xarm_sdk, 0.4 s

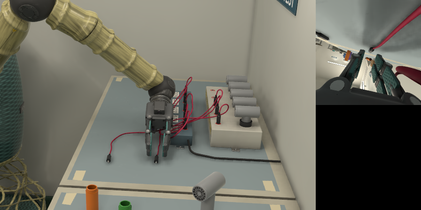R 698 -495 42, -8 -91 -42, 100 -8 0, 31. Camera 643 -1654 627, 4 93 -37, 100 -3 3
arm.set_servo_cartesian([698.2, -495.0, 42.0, -179.9, 65.5, 85.3])
arm.set_gripper_position(236)

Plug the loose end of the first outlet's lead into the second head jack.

arm.set_servo_cartesian([698.1, -495.6, 28.0, -179.9, 65.4, 85.3])
